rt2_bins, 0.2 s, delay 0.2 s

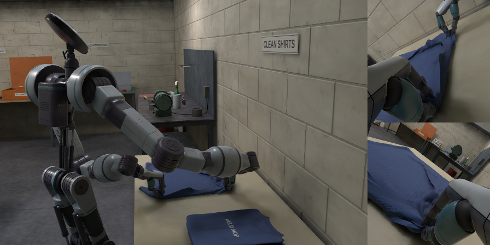R 479 -642 32, 13 23 -97, 49 84 26, 0, tips 21 48 154, 31 67 156, 6 64 154. L 192 -400 33, 21 -3 -98, -96 16 -21, 0, tips 22 -51 151, 31 -69 156, 6 -63 153. Base. Camera -1045 -1544 774, 77 60 -22, 61 -79 -3

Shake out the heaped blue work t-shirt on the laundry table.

0 128 128 128 128 128 128 226 126 98 136 129 154 134 128 144 131 128 128 128 128 128 128 222 126 156 136 129 103 134 128 111 131 128 128 128
